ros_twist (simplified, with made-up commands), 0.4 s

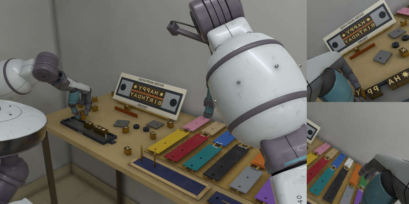R 651 -320 286, 0 0 -100, 100 0 0, 119, tips 21 -14 152, 30 130 154, 6 130 155. L 671 303 62, 3 0 -100, -100 -9 -3, 8, tips 21 -38 153, 24 -77 154, 9 -56 79. Base. Camera 25 -617 562, 71 59 -38, 64 -77 1

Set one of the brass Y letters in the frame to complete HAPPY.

right_twist: {linear: {x: 0.000, y: 0.000, z: 0.000}, angular: {x: 0.00, y: 0.00, z: 0.00}}
right_gripper: {position: 0.119}
right_thumb: {thumb_x: 0.000, thumb_y: 0.000, thumb_z: 0.000}
right_index: {index_x: 0.000, index_y: 0.000, index_z: 0.000}
right_middle: {middle_x: 0.000, middle_y: 0.000, middle_z: 0.000}
left_twist: {linear: {x: 0.001, y: 0.001, z: -0.007}, angular: {x: 0.00, y: 0.00, z: 0.00}}
left_gripper: {position: 0.000}
left_thumb: {thumb_x: 0.001, thumb_y: -0.002, thumb_z: 0.000}
left_index: {index_x: 0.000, index_y: 0.000, index_z: 0.000}
left_middle: {middle_x: 0.000, middle_y: 0.000, middle_z: 0.000}
cmd_vel: {linear: {x: 0.000, y: 0.000}, angular: {z: 0.000}}
